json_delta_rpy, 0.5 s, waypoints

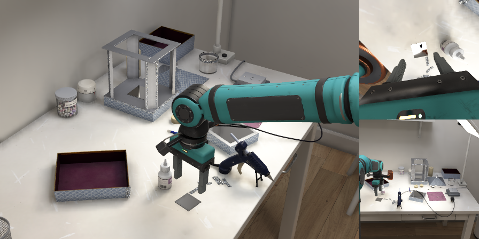R 745 -21 832, 0 1 -100, 97 -23 0, 72. Camera 263 940 1714, 40 -74 -54, -87 -50 4

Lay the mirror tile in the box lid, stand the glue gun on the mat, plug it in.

{"arm": {"position": {"x": -0.5, "y": 0.5, "z": -9.2}, "rotation": {"roll": -0.3, "pitch": -0.3, "yaw": 0.0}}}
